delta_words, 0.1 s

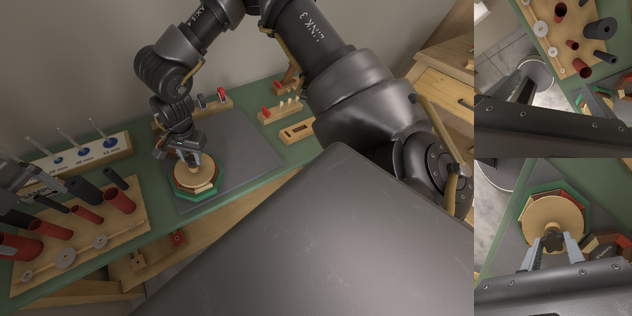R -143 479 335, 0 100 0, -97 0 25, 38. L -386 354 114, 0 100 0, 23 0 97, 110. Camera 1464, 0 82 58, 100 0 0

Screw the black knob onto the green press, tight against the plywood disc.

R left 1 down 1 near 1 cw 30 close 38 L right 0
